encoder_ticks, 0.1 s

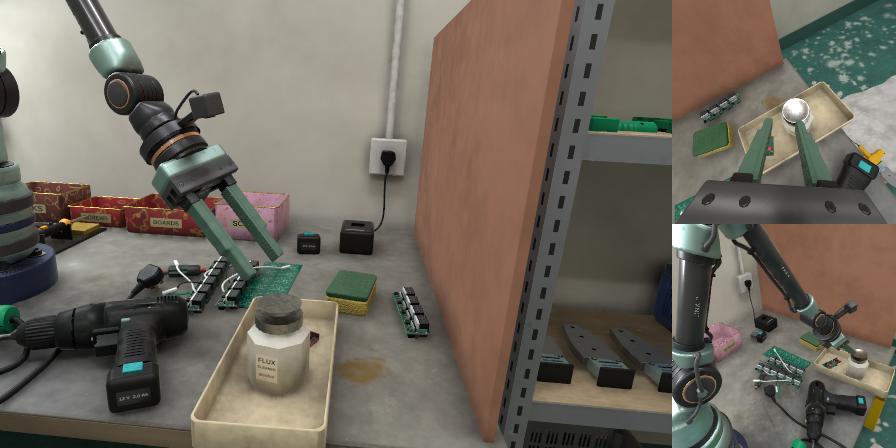R joints 61 14 132 -10 -160, 229 -416 882, 33 -60 -73, -94 -23 -23, 33. Camera -8 -811 1057, 64 72 -28, 76 -65 5
2744,2211,3549,1939,228,33

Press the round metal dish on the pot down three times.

2766,2195,3572,1926,225,33
